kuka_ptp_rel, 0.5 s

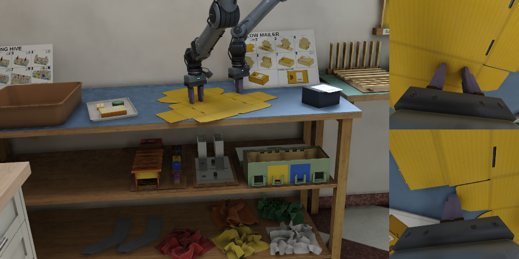R joints 38 25 -92 64 -45 -30 134, 357 -174 873, -1 -1 -100, 28 96 -2, 0. L joints 13 -7 -23 49 3 -63 10, 422 69 875, 0 0 -100, 21 98 0, 40. Torso joints 753. Base. Camera -826 1374 1392, 65 -67 -34, -73 -68 -5

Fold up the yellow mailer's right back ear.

R: PTP_REL {A1 0.99, A2 1.81, A3 1.93, A4 5.58, A5 -4.09, A6 -2.65, A7 3.09}
L: GRIP(39.7)
